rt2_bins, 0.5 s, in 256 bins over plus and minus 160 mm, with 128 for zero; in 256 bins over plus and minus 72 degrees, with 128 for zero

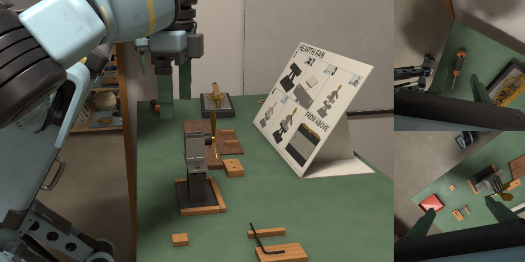R 345 -342 255, 0 0 -100, 34 94 0, 110. L 321 493 149, 1 0 -100, 98 19 1, 50. Base. Camera 295 -996 440, 12 93 -34, 99 -13 -2

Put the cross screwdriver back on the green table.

1 128 128 128 128 128 128 0 128 128 128 128 128 128 138 128 128 128
